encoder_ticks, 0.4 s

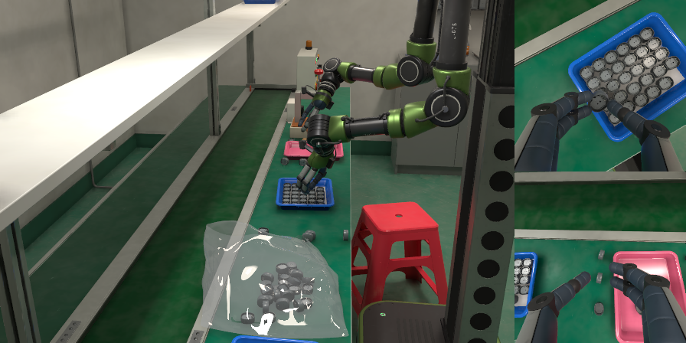R joints 38 -3 92 48 -99 36, 468 -352 152, 52 7 -85, 14 -99 0, 26, tips 0 -22 145, 12 21 147, -12 21 147. L joints -14 -9 87 43 -77 52, 420 51 77, 34 -17 -92, -55 -84 -5, 21, tips 0 18 145, 12 -19 146, -12 -19 146. Torso joints 776. Base. Camera 304 1668 749, 16 -92 -36, -99 -16 -2
2477,2008,3090,2597,921,2453,26,0,-22,145,12,21,147,-12,21,147,1894,1951,3038,2542,1166,2640,21,0,18,145,12,-19,146,-12,-19,146,776,0,0,2048

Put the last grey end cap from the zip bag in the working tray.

2478,2009,3089,2598,920,2453,26,0,-22,145,12,21,146,-12,21,146,1626,2116,2867,2479,1211,2918,6,0,12,143,12,-14,144,-12,-14,144,776,0,0,2048
